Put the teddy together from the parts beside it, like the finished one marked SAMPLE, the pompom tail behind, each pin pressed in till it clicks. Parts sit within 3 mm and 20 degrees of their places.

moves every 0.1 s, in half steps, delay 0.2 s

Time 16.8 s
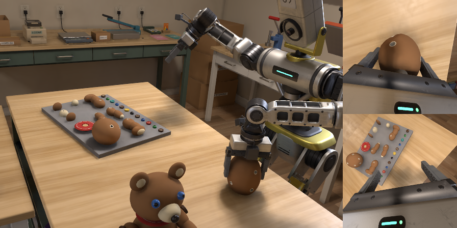C524 R504592598439579508513500599110e541563664 L567646471500600503600500502098e638582457

L495440505500494502500
L489438513503482503500
L474450527506464507500
L461464541511446510500
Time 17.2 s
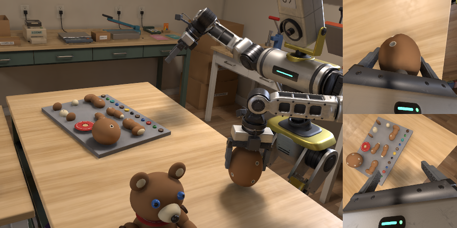C524 R504592598439579508513500599110e541563664 L566635472499600503600501505098e638577458

L450480554516430513500
L443488560518420514500
L442492564521416511500e470490512
L440490565525416510500
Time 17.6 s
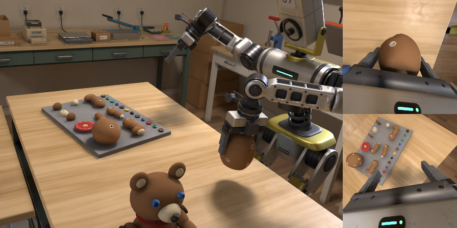C524 R504592598439579508513500599110e541563664 L556629483486599510583506555098e633576460

L441490562529416509500
L441490562533418508500
L441490562536420505500
L442490564538420505500
